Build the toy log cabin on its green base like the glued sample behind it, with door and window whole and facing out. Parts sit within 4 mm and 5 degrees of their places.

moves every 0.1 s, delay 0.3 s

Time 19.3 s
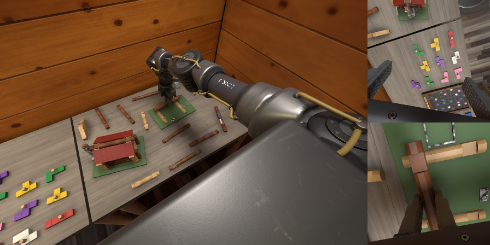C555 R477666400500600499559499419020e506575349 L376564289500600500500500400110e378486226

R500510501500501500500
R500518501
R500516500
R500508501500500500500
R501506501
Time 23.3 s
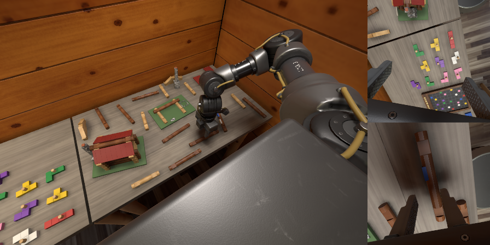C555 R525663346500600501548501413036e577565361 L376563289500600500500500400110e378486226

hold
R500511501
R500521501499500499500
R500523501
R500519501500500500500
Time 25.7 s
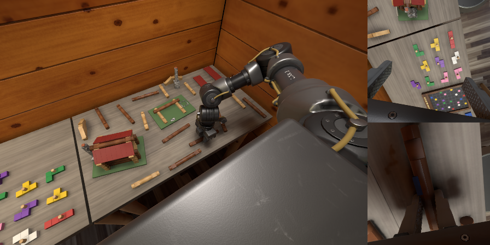C555 R526676345500600500548500412020e576574360 L376563289500600500500500400110e378486226

R494487506500494500500
R491490509500487500500e491490504
R489493511500480500500e489489505
R488495512500474500500
R488496512500471500500
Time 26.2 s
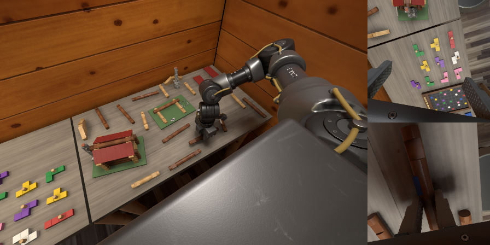C555 R525671346500600500551500414020e575570361 L376563289500600500500500400110e378486226

R488496512500470500500
R488497512500470500500
R488497512501470500500
R487498512501470500500
R487498512500470500500
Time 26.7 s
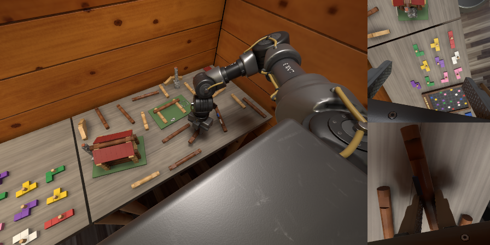C555 R519668352500600499584499446020e569567363 L376563289500600500500500400110e378486226

R488498512500470500500e487491503
R488498512500471500500
R488498512500471500500
R488498513500470500500
R488499512500470501500
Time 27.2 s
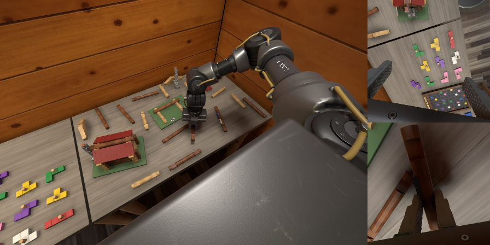C555 R512667359501600500600499500020e562564364 L376563289500600500500500400110e378486226

R488499512500470501500
R488499512500470500500
R488499512500471500500
R487499513501470500500e483491500
R488499512501470500500
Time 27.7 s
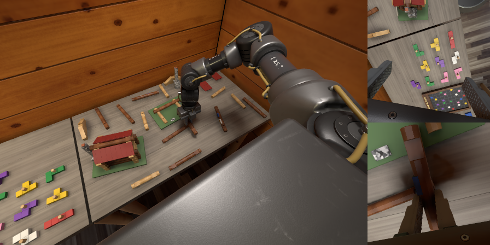C555 R506666366500600500585500552020e555561365 L376563289500600500500500400110e378486226

R488499512500470500500
R488499512500470500500
R488499513500471500500
R488499512500471500500e487502499
R488499512500470500500e487504499
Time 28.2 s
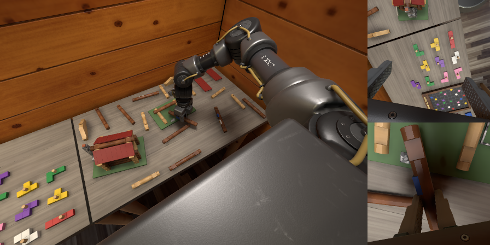C555 R499667372500600500545500589020e546559365 L376564289500600500500500400110e378487226

R488500512500470500500
R487499512500470500500e486501497
R488500512501470500500e487502497
R490500510501471500500e488503498
R492500508500474500500e490503498
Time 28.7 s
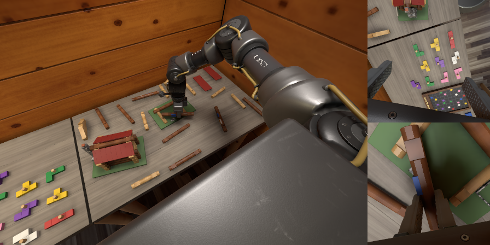C555 R493666379500600500492500600020e538558364 L376564289500600500500500400110e378486226

R495500506500481500500e493503499
R497499504500488500500
R498499501500494500500
hold
hold
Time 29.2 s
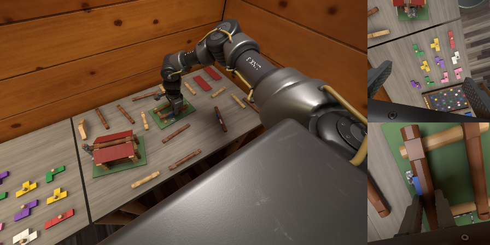C555 R488666384500600500447500585020e533559363 L376564289500600500500500400110e378486226

hold
R501509500
R501517500499499500500
R501516500
R500509500500500501500
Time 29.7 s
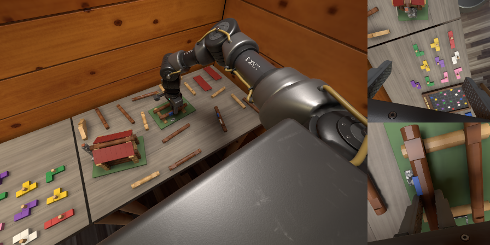C555 R487666384500600500443500582020e532559363 L376563289500600500500500400110e378486226

R500505500
R500504500
R500504500
hold
R501502500
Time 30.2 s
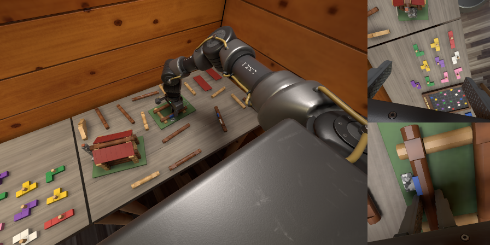C555 R487672384499600500442500581020e531564362 L376563289500600500500500400110e378486226

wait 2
R501502500500500499516
hold
R501502500500500500500
hold
R500495500
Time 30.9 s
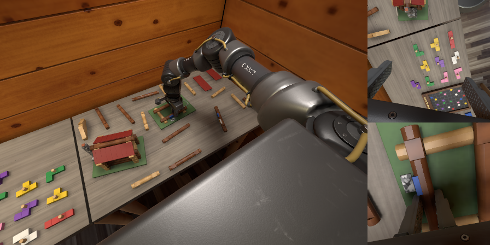C555 R487673384500600500442500581020e530564362 L376563289500600500500500400110e378486226

R500488500
R498478494
R494469483
R490468470
R487475458500501500500
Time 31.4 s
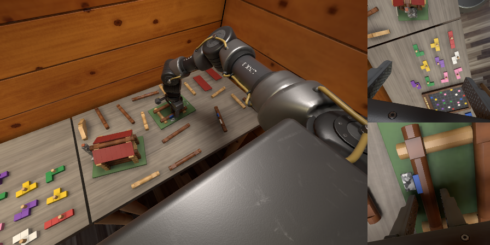C555 R487671384500600500442500581036e531563362 L376563289500600500500500400110e378486226

R484483450
R483489448499502499500
R483493448499502499500
R482495447500502500500
R483497446500502500500
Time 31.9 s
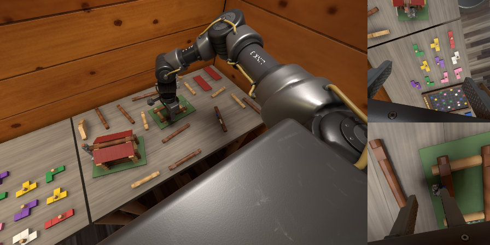C555 R482658367499600500443499582036e533553363 L376563289500600500500500400110e378486226

R483498446500502500500
R483499447500502500500
R483501446499502500500
R483503447499502500500e463508482
R483504447500502499500e461508479
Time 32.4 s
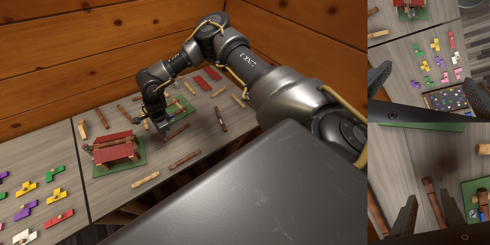C555 R473655339500600501446499584036e521554360 L376563289500600500500500400110e378486226

R484507447500502499500e459510475
R483510447500502500500
R485512454500502500500
R488514463500502500500
R492515474500502500500
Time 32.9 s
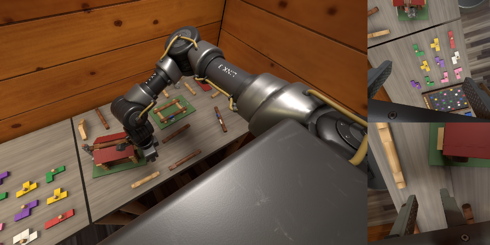C555 R464657311500600500449500586036e500559349 L376564289500600500500500400110e378486226

R496513485
R499508493
R499504498
hold
hold
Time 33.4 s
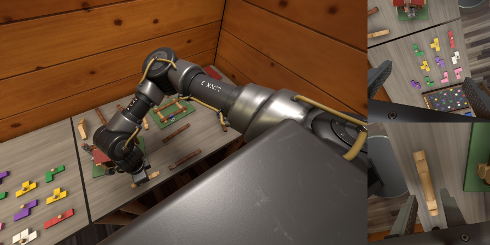C555 R458664293501600500452500588036e488567338 L376563289500600500500500400110e378486226

hold
R501511501
R501522501
R501523501
R500519501
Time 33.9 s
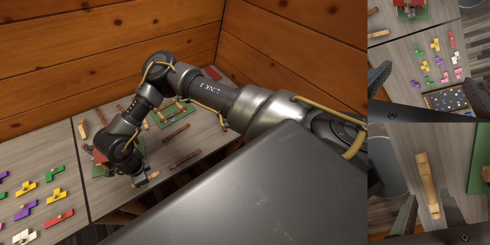C555 R458665293500600500452500588036e487568337 L376563289500600500500500400110e378486226

R500514500
R500509500
R501504499
R500501500
hold
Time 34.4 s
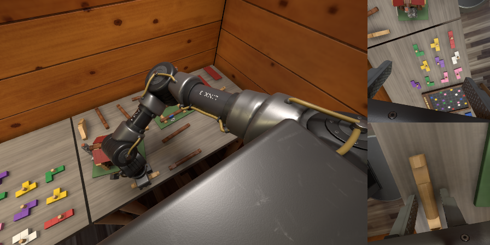C555 R458675293501600500452500588036e488575336 L376563289500600500500500400110e378486226

hold
R500500500500500500477
hold
hold
hold
hold
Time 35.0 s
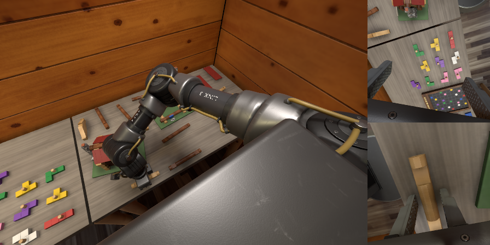C555 R458676293501600500452500588034e488576336 L376563289500600500500500400110e378486226

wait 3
R501496500
R501489500
R508481506500503500500
R522477516500507500500
R531477527499512500500
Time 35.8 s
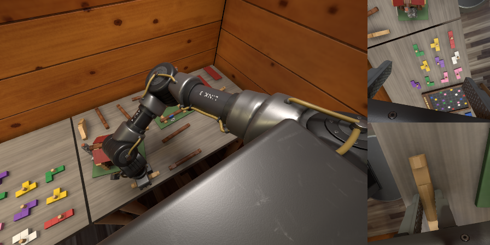C555 R458675293500600500452500588020e488576336 L376563289500600500500500400110e378486226

R535482535499518500500
R534487542500522500500
R530491546500523500500
R524492549500523500500e548486526
R519494550500522499500e543487520
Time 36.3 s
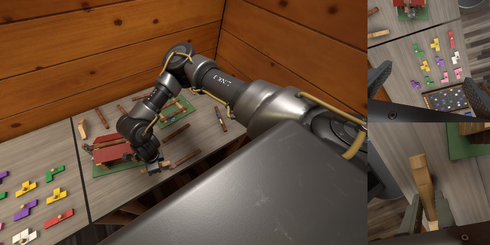C555 R471664305500600500472500596020e500568348 L376563289500600500500500400110e378486226

R515495554500522499500e541490516
R510497554500522500500e536493512
R504498555501522501500e527493508
R499499556501522500500e519495505
R494500554500522500500e508498502
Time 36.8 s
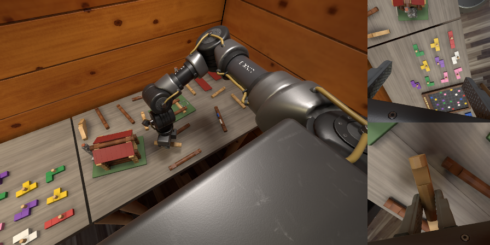C555 R482661332500600499514501599020e525563361 L376563289500600500500500400110e378486226

R488501554500523500500
R482501552501522500500
R477503550501522500500
R475504544501522500500
R476505535501521500500
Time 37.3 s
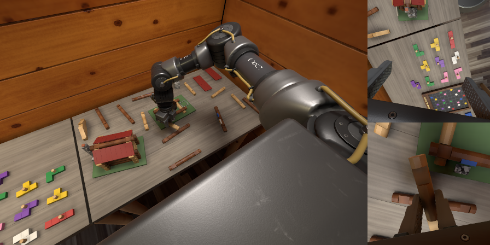C555 R479662361500600499553501585020e532561363 L376564289500600500500500400110e378486226

R480505524501517500500
R487505516501512501500
R494504508501507500500
hold
R499500500500500500500
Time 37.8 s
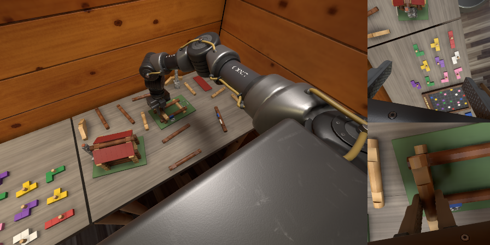C555 R468664381500600499579501561020e518566358 L376564289500600500500500400110e378486226

hold
hold
R499508500
R499515500
R499514499
R500508500
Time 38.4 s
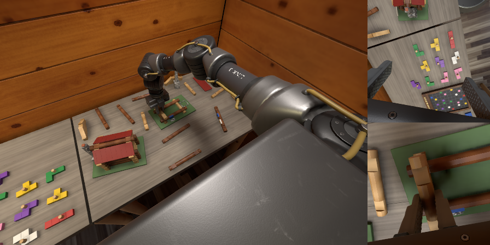C555 R467665382500600500582500558020e515567356 L376564289500600500500500400110e378486226

R500505500
R500504500
R500504500
hold
hold
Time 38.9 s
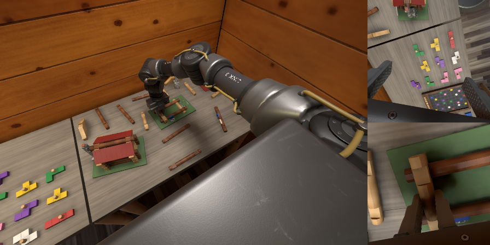C555 R467670382500600500582500558020e513571354 L376564289500600500500500400110e378486226

R500501500
hold
hold
R500501500500500500516
hold
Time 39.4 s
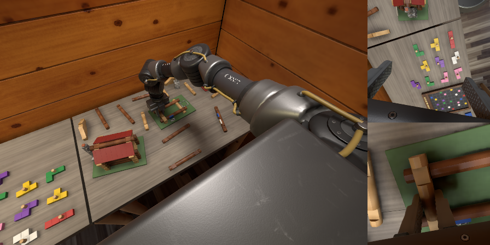C555 R467671382500600500582500558020e512572354 L376564289500600500500500400110e378486226

hold
hold
hold
hold
R501496500
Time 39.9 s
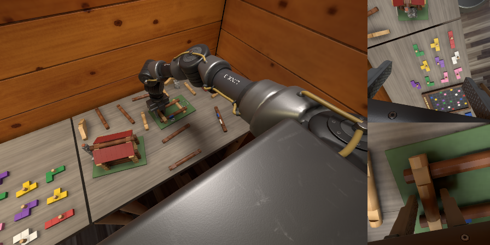C555 R467672382500600500582500558036e512572354 L376564289500600500500500400110e378486226

R500490500
R495483503
R487478509
R478479511500501500500
R471488508500503500500
R466493503500505500500e447510461
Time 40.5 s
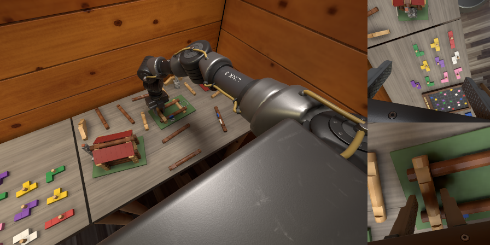C555 R465666383500600500582500558036e512570354 L376564289500600500500500400110e378486226

R465497490501508500500
R467500478502510500500
R479506472501511500500
R490508475500511500500e498505498
R496508483500509500500e502506501
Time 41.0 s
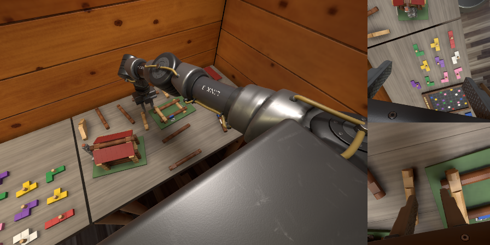C555 R449661383500600500587500550036e492571340 L376564289500600500500500400110e378486226

R498507490500505500500e502505501
R498503495500502500500e502500502
hold
hold
hold
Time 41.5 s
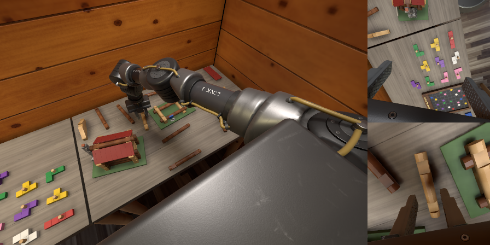C555 R444665373500600501593500536036e489573337 L376563289500600500500500400110e378486226

R502511502
R502521503499500500500
R500523501
R498517501
R500514500
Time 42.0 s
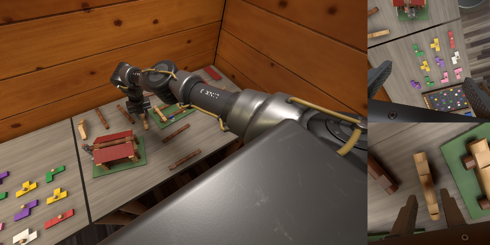C555 R444668374500600500593500536036e488574336 L376563289500600500500500400110e378486226

R501509500
R501505500
hold
hold
hold
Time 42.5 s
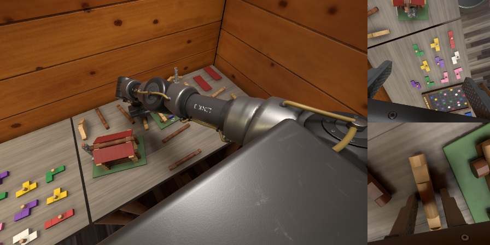C555 R445676374500600500593500536036e485582330 L376563289500600500500500400110e378486226

R500500500500500500477
hold
hold
hold
hold
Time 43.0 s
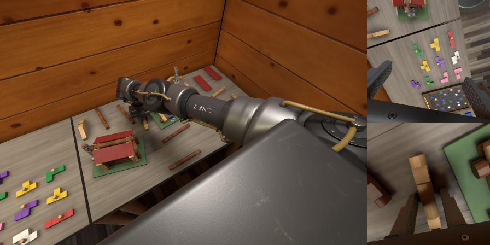C555 R445676374500600500593500536036e486583330 L376564289500600500500500400110e378486226

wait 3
R500499500
R500493500e502491507
R502486501e506483515
R510477506500499500500
R519471510500498500500
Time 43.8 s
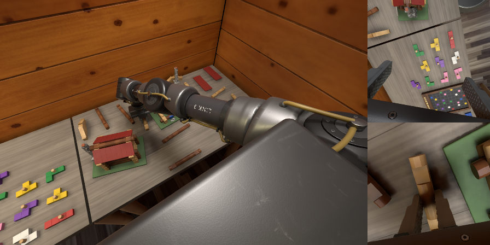C555 R445676374500600500593500536020e486583330 L376564289500600500500500400110e378486226

R529472517500496500500
R538478521500495500500
R543487522499494500500
R544491523500494500500
R544495523500494500500
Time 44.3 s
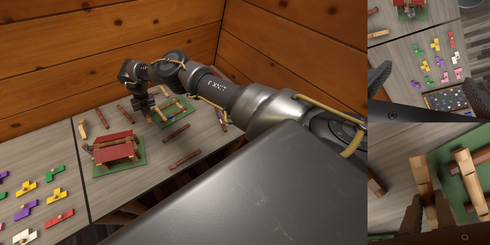C555 R452664378500600501592500539020e498570346 L376563289500600500500500400110e378486226

R543497524500494500500
R543499524500494500500
R541502523500495500500
R537504520500495499500
R531506516500495499500
